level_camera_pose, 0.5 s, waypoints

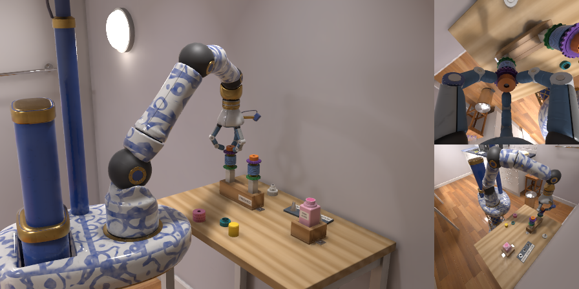R 48 558 1654, 0 100 0, -42 0 -91, 38, tips 0 -27 133, 23 13 132, -24 13 132. Base. Camera 725, 0 31 95, 100 0 0
R512639663500600500458500409038t500500500i500500500m500500500 B500500500

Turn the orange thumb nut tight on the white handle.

R512640663500600500452500413024t500502500i492496501m508496501
